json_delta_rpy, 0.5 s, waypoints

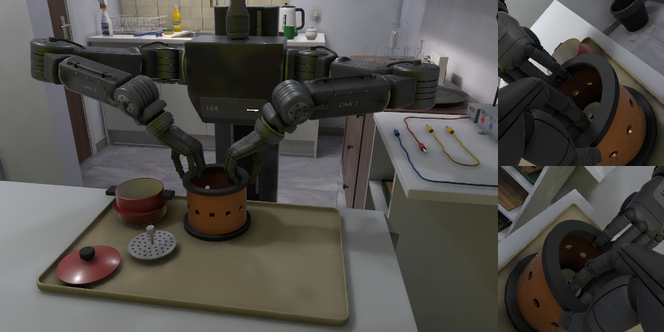R 423 -45 123, 2 0 -100, 1 100 0, 15, tips 15 24 105, 22 53 105, 4 51 105, -10 54 102, -23 49 91. L 423 81 122, 3 0 -100, 0 100 0, 15, tips 13 -24 104, 18 -52 106, 3 -52 106, -10 -54 102, -22 -51 91. Base. Camera 1182 211 503, -90 -14 -41, -16 99 0

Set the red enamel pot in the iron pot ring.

{"right": {"position": {"x": 0.1, "y": -1.0, "z": 15.0}, "rotation": {"roll": 0.1, "pitch": -0.2, "yaw": 0.2}, "grip": 0.35, "thumb": {"thumb_x": -2.4, "thumb_y": -5.5, "thumb_z": -0.3}, "index": {"index_x": -3.2, "index_y": 6.5, "index_z": -0.2}, "middle": {"middle_x": 0.1, "middle_y": 8.3, "middle_z": -0.2}, "ring": {"ring_x": -1.0, "ring_y": 5.2, "ring_z": 0.0}, "little": {"little_x": -0.2, "little_y": 12.2, "little_z": 0.3}}, "left": {"position": {"x": 0.0, "y": -1.0, "z": 15.0}, "grip": 0.35, "thumb": {"thumb_x": -0.1, "thumb_y": 5.5, "thumb_z": 0.1}, "index": {"index_x": -0.1, "index_y": -7.7, "index_z": -0.6}, "middle": {"middle_x": 0.0, "middle_y": -7.2, "middle_z": -0.8}, "ring": {"ring_x": 0.0, "ring_y": -5.7, "ring_z": 0.0}, "little": {"little_x": -1.0, "little_y": -10.0, "little_z": 1.1}}, "base": {"forward": 0.0, "left": -0.1, "turn_left": 0.0}}
